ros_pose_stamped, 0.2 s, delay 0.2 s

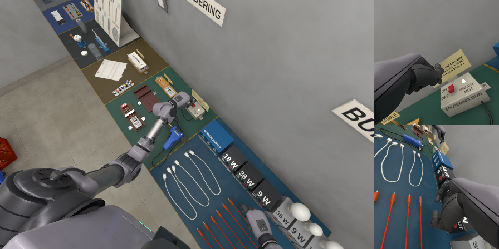R 220 -289 93, 4 3 -100, 77 63 5, 10, tips 15 29 109, 22 64 110, 5 44 74, -11 40 66, -27 38 59. L 601 249 105, 47 -15 -87, -84 25 -49, 0, tips 41 -76 97, 21 -52 124, 5 -40 64, -11 -37 58, -27 -36 54. Base. Camera 208 29 885, 31 19 -93, 52 -85 0
right_pose: {position: {x: 0.2199, y: -0.2895, z: 0.0928}, orientation: {x: 0.429, y: 0.903, z: 0.022, w: 0.013}}
right_gripper: {position: 0.0097}
right_thumb: {thumb_x: 0.0154, thumb_y: 0.0291, thumb_z: 0.1085}
right_index: {index_x: 0.0224, index_y: 0.0638, index_z: 0.1097}
right_middle: {middle_x: 0.0050, middle_y: 0.0438, middle_z: 0.0742}
right_ring: {ring_x: -0.0113, ring_y: 0.0397, ring_z: 0.0657}
right_little: {little_x: -0.0271, little_y: 0.0378, little_z: 0.0593}
left_pose: {position: {x: 0.6007, y: 0.2488, z: 0.1051}, orientation: {x: -0.579, y: 0.775, z: -0.207, w: 0.147}}
left_gripper: {position: 0.0000}
left_thumb: {thumb_x: 0.0408, thumb_y: -0.0759, thumb_z: 0.0970}
left_index: {index_x: 0.0209, index_y: -0.0517, index_z: 0.1239}
left_middle: {middle_x: 0.0050, middle_y: -0.0400, middle_z: 0.0641}
left_ring: {ring_x: -0.0112, ring_y: -0.0372, ring_z: 0.0584}
left_little: {little_x: -0.0268, little_y: -0.0359, little_z: 0.0543}
base: {forward: 0.0000, left: 0.0000, turn_left: 0.000}

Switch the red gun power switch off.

right_pose: {position: {x: 0.2198, y: -0.2895, z: 0.0928}, orientation: {x: 0.429, y: 0.903, z: 0.022, w: 0.012}}
right_gripper: {position: 0.0098}
right_thumb: {thumb_x: 0.0153, thumb_y: 0.0292, thumb_z: 0.1085}
right_index: {index_x: 0.0220, index_y: 0.0635, index_z: 0.1096}
right_middle: {middle_x: 0.0050, middle_y: 0.0438, middle_z: 0.0736}
right_ring: {ring_x: -0.0115, ring_y: 0.0398, ring_z: 0.0650}
right_little: {little_x: -0.0272, little_y: 0.0379, little_z: 0.0589}
left_pose: {position: {x: 0.6081, y: 0.2425, z: 0.1051}, orientation: {x: -0.555, y: 0.791, z: -0.210, w: 0.149}}
left_thumb: {thumb_x: 0.0408, thumb_y: -0.0758, thumb_z: 0.0971}
left_index: {index_x: 0.0206, index_y: -0.0517, index_z: 0.1239}
left_middle: {middle_x: 0.0050, middle_y: -0.0395, middle_z: 0.0645}
left_ring: {ring_x: -0.0108, ring_y: -0.0367, ring_z: 0.0588}
left_little: {little_x: -0.0273, little_y: -0.0358, little_z: 0.0542}
base: {forward: -0.0001, left: -0.0002, turn_left: 0.000}
